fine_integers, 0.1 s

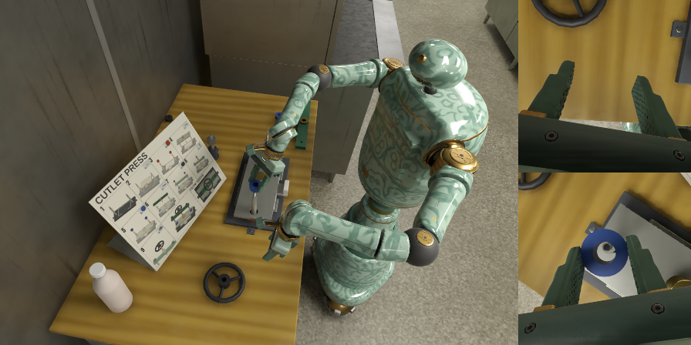R 596 96 1155, 40 21 -89, 45 -89 0, 42. L 586 319 1119, 32 -14 -94, -42 -91 -1, 58. Base. Camera 719 810 2051, -12 -64 -76, -99 15 3
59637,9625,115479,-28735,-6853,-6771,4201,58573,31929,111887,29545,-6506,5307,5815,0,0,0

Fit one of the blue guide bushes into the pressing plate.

60079,9790,114418,-28716,-6850,-6843,3207,58555,31888,111913,29545,-6510,5309,5815,0,1,-2
